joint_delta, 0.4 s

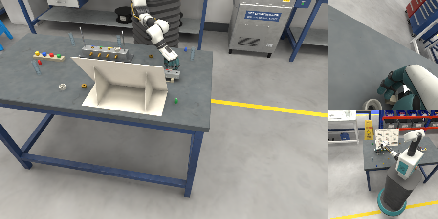R joints 27 7 76 25 -72 -32, 577 -227 887, 0 0 -100, 87 50 0, 38, tips 15 20 124, 23 73 125, 6 73 125, -10 40 66, -22 39 60. Torso joints 447. Base. Camera 1522 -836 1663, -60 36 -71, 51 86 1

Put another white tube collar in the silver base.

R495499470504531485501t500500500i500500500m500500500r500500500l500500500 B500500500
